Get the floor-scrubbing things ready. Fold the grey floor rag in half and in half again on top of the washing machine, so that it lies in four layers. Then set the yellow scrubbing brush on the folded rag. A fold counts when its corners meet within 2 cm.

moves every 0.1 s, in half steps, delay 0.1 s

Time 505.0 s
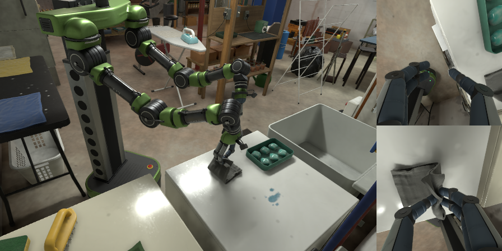C535 R544662423474595482424469444001t500490643i512508647m488507647e470628459 L570652495500600500504500400037t500528645i512474646m488474646e501630556

R511504514489498514500
R504500507494500506500
hold
hold
hold
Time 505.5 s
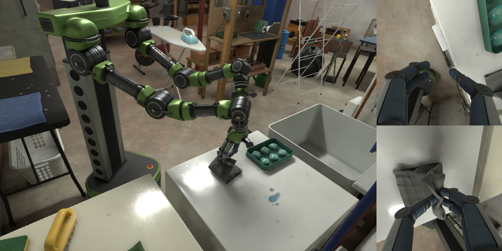C535 R547663425465590475428457446001t500490643i512508647m488507647e475621463 L570652495500600500504500400037t500528645i512474646m488474646e501630556

hold
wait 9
R503498506
R510500510
R514500511
R516500510
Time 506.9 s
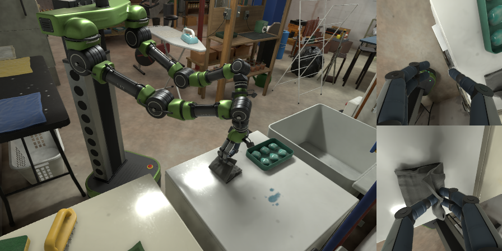C535 R548663426465590475428457446001t500490643i512508647m488507647e475620463 L570652495500600500504500400037t500528645i512474646m488474646e501630556

R513510510497500494500
R508524511494500489500
R507536513493500484500
R507540513492500483500
R507536510493500484500
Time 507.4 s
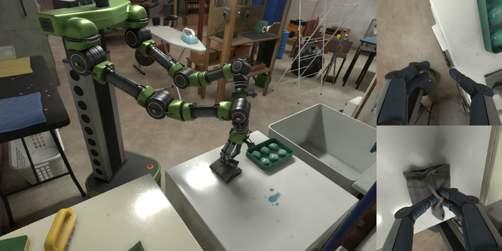C535 R551667428469591473426459447001t500490643i512508647m488507647e475622465 L570652495500600500504500400037t500528645i512474646m488474646e501630556

R504528510494500489500
R503516506497500492500
hold
hold
hold
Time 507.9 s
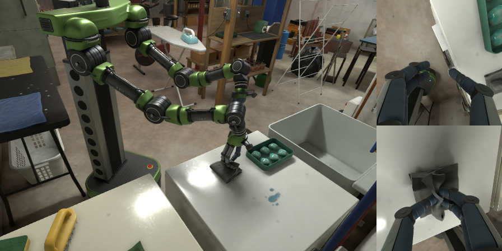C535 R553672429476592470423463448001t500490643i512508647m488507647e472630467 L570652495500600500504500400037t500528645i512474646m488474646e501630556

hold
Rt500515493i500486493m500486493
Rt500502498i500499497m500499497
Rt500488501i500513499m500514499
Rt500483502i500517500m500518500
Rt500482502i500518500m500519500
Rt500490501i500510500m500510500
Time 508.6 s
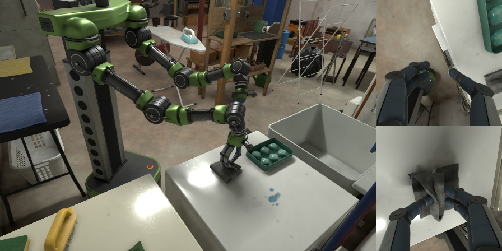C535 R553672429477592470422464449026t500478645i512521646m488521646e472630467 L570652495500600500504500400037t500528645i512474646m488474646e501630556

Rt500497501i500503500m500503500
hold
Rt500501500
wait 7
R507492510
R527482524
R535464530503500497500
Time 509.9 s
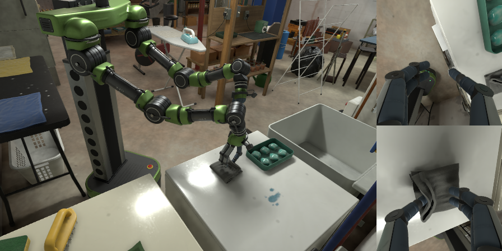C535 R554672429477592470422464449037t500472645i512527646m488527646e472630467 L570652495500600500504500400037t500528645i512474646m488474646e501630556

R530444527510500493500
R527438516523500483500
R537442506538502470500
R544458499544504465500
R545478495541504468500
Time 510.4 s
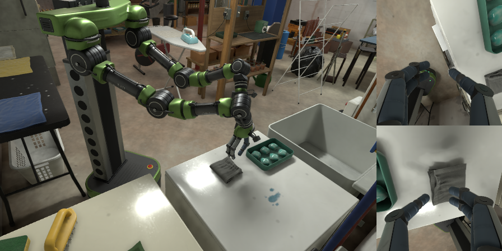C535 R562662433487598483419479445037t500472645i512527646m488527646e476622465 L570652495500600500504500400037t500528645i512474646m488474646e501630556

R534492497530504476500
R518496499
R507498501507502493500
hold
R497498503501500499500
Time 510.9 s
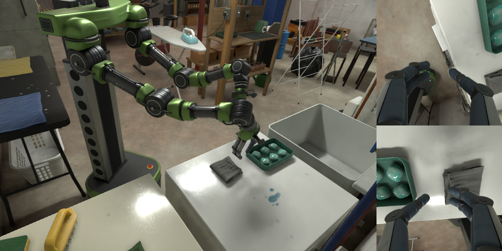C535 R568661433499600500417499445037t500472645i512527646m488527646e475616459 L570652495500600500504500400037t500528645i512474646m488474646e501630556

hold
hold
R473494482499502499500t500495500i500505500m500505500
R446488460497506497500t500487500i500513500m500513500
R415482432497512494500t500480500i500521500m500521500
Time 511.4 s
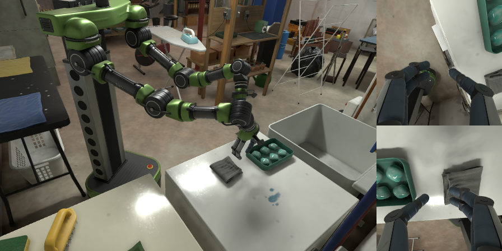C535 R566660431500600500416500445042t500470645i512529646m488529647e475617459 L570652495500600500504500400037t500528645i512474646m488474646e501630556

R393476415497514494500t500481500i500519500m500519500
R379472406497516494500t500488500
R372472405496516496500
R369472408494516494500
R367472409493516496500
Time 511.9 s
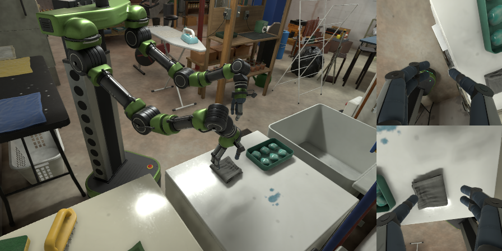C535 R547656415504600498412502453083t500449646i512549647m488549647e462634452 L570652495500600500504500400037t500528645i512474646m488474646e501630556

R366472410493516496500
R366472413494516497500
R365472415494516497500
R363472419493516499500
R362472420492516497500
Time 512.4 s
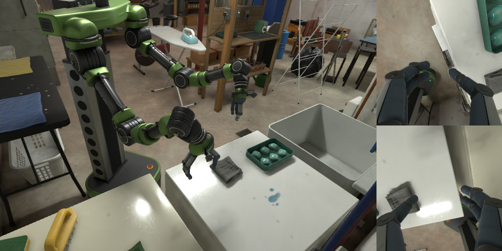C535 R517650394507599492407504465084t500449646i512550647m488550647e448644444 L570652495500600500504500400037t500528645i512474646m488474646e501630556

R359474423492516497500
R357478424492516497500
R357484427493516499500
R355492430492516500500
R355500433492516500500
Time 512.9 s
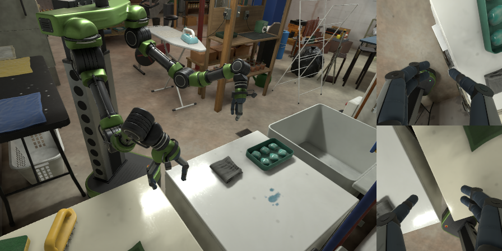C535 R488646378509599486403505475084t500449646i512550647m488550647e433649437 L570652495500600500504500400037t500528645i512474646m488474646e502630556

R352504436492516500500
R352506439492516500500
R349506441490516501500
R348506443490518501500
R347506446490518501500
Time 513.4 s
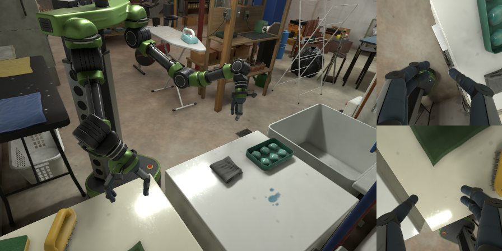C535 R457647364507597479401504486084t500449646i512550647m488550647e417653433 L570652495500600500504500400037t500528645i512474646m488474646e502630556

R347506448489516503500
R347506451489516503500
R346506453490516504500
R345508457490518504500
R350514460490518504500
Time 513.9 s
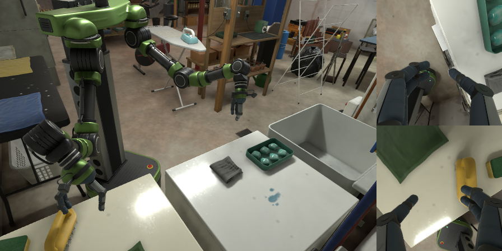C535 R429649354503596472400502497084t500449646i512550647m488550647e401655431 L570652495500600500504500400037t500528645i512474646m488474646e502630556

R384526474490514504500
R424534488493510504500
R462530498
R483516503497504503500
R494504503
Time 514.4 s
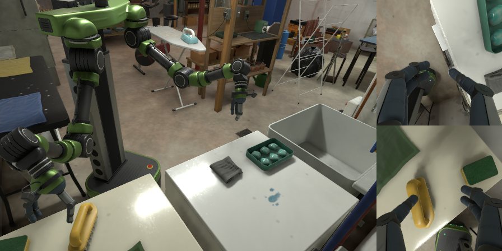C535 R407655348498594466400500506084t500449646i512550647m488550647e392657433 L570652495500600500504500400037t500528645i512474646m488474646e502630556

hold
hold
R514498509
R531500514
R551502520
R562504526
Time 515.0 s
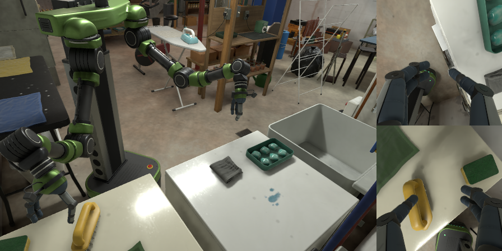C535 R408655349497594466400499507084t500449646i512550647m488550647e393658435 L569652495500600500504500400037t500528645i512474646m488474646e502630556

R568510529
R565522529
R549542521
R531556514
R514558509
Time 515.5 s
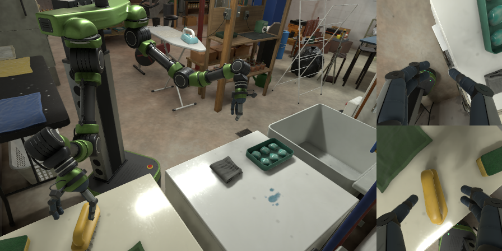C535 R421659353497594466400499507084t500449646i512550647m488550647e399662439 L570652495500600500504500400037t500528645i512474646m488474646e502630556

R504546504
R500528503
hold
hold
hold
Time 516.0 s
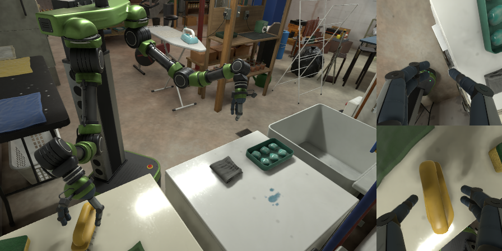C535 R423668354497594466400499507084t500449646i512550647m488550647e399665444 L570652495500600500504500400037t500528645i512474646m488474646e502630556

hold
R507518507500498500500t500505500i500495500m500495500
R511538511
R511552511t500505500i500495500m500495500
R506554509t500505500i500495500m500495500
R503544506t500505500i500495500m500495500
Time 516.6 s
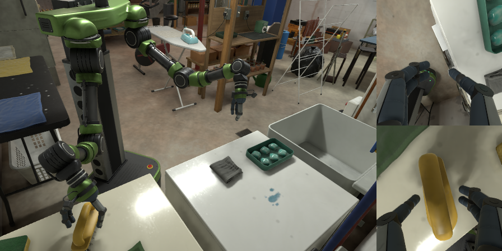C535 R424673355497594466400499506075t500453646i512545646m488545647e399667447 L570652495500600500504500400037t500528645i512474646m488474646e502630556

R500530503t500505500i500495500m500495500
R500516503t500505500i500495500m500495500
Rt500505500i500495500m500495500
Rt500505500i500495500m500495500
R500506503t500505500i500495500
